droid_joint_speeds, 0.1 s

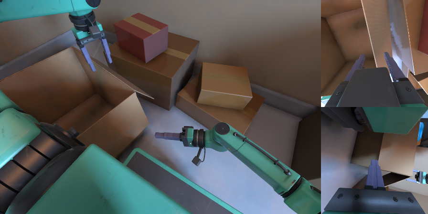R joints 50 23 -84 90 131 -41 3, 315 172 166, -33 91 -26, -8 25 96, 0. L joints 2 118 -8 102 117 -80 81, 383 470 346, 0 0 -100, 96 -26 0, 60. Torso joints 78. Head 32 54. Camera 113 39 700, 49 30 -81, 52 -85 0

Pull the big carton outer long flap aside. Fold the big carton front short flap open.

[-0.15, -0.66, -0.12, -0.50, -0.18, 0.23, -0.01, 1.00, -0.07, -0.07, -0.20, 0.05, -0.12, 0.30, 0.35, 0.25, -0.009, 0.00, 0.00]
